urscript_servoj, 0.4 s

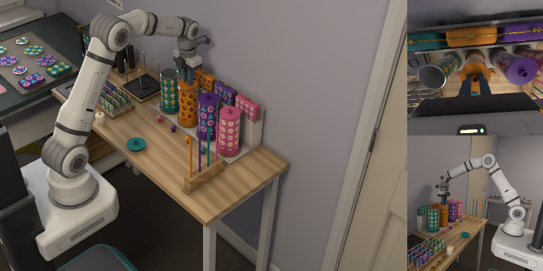R joints -9 31 87 0 62 9, 637 89 210, 1 0 -100, 0 -100 0, 17. Torso joints 430. Base. Camera -421 -1155 1359, 51 56 -66, 74 -67 0
servoj([-0.1529, 0.5487, 1.5114, -0.0005, 1.0771, 0.1504])
rq_move(216)
set_torso([0.430])
set_base([0.000, 0.000, 0.0000])

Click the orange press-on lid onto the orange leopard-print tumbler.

servoj([-0.1544, 0.5739, 1.5389, -0.0025, 1.0271, 0.1526])
rq_move(255)
set_torso([0.428])
